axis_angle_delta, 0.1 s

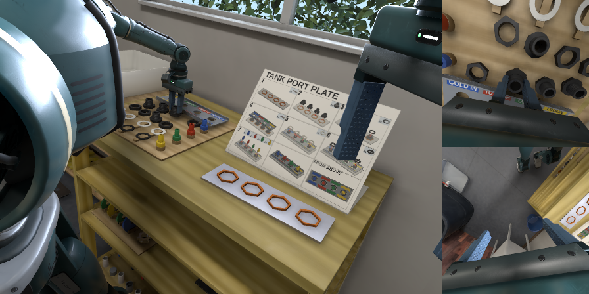R 383 -290 1226, 0 0 -100, 0 100 0, 110. L 311 654 910, 0 1 -100, -66 75 0, 30. Base. Camera 198 -449 1341, 24 85 -46, 97 -20 13

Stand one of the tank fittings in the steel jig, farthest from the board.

right position: 0.0 0.0 0.0
left position: 0.5 -1.1 4.2; gripper: 2.2
base: 0.0 0.0 0.0
